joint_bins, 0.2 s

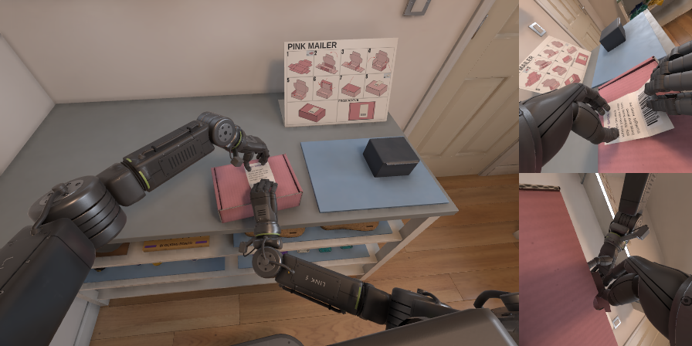R joints 9 22 -56 97 -90 -67 79, 506 -106 94, 87 -38 -31, 43 27 86, 0, tips 13 37 103, 18 45 105, 1 43 105, -10 36 100, -23 41 92. L joints 67 6 -78 59 78 -50 -20, 585 -98 96, 1 -1 -100, -39 92 -2, 32, tips 12 -17 104, 17 -61 105, 3 -61 105, -11 -62 102, -23 -64 92. Torso joints 756. Base. Head -11 50. Camera 129 -16 621, 62 -13 -77, -20 -98 0

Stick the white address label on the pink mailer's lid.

128 128 128 128 128 128 128 0 128 124 131 128 131 130 128 130 129 128 128 128 128 128 128 125 125 128 124 127 131 126 101 128 128 128 128 128 128 128 128 128 128 128 128 128 128 128 128 128 128 128 128 128
